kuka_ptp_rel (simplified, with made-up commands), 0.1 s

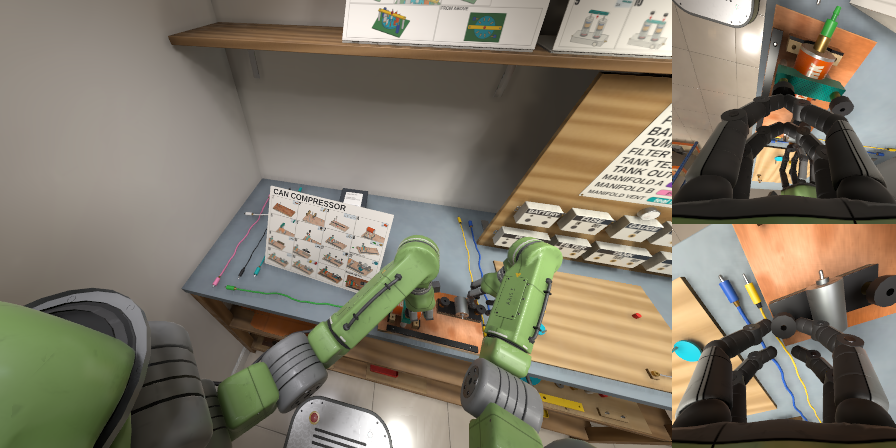R joints 20 -1 51 60 125 141 35, 500 -352 70, 0 0 -100, 33 94 0, 24, tips 18 -20 147, 18 20 147, -18 16 146, -18 -17 146. L joints -42 -10 65 64 58 -134 -72, 406 -141 142, 7 -25 -97, 97 23 1, 0, tips 18 4 145, 18 -5 146, -18 -5 146, -18 5 146. Torso joints 779. Base. Camera 107 17 764, 65 15 -74, 23 -97 0

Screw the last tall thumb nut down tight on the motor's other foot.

R: PTP_REL {A1 0.05, A2 0.39, A3 -0.79, A4 0.54, A5 -0.26, A6 0.39, A7 3.43}
R: GRIP(5.6)
R: SET_thumb({thumb_x 0.0, thumb_y 9.3, thumb_z -5.2})
R: SET_index({index_x 0.0, index_y -12.4, index_z -9.2})
R: SET_middle({middle_x 0.0, middle_y -12.8, middle_z -8.6})
R: SET_ring({ring_x 0.0, ring_y 11.8, ring_z -8.6})
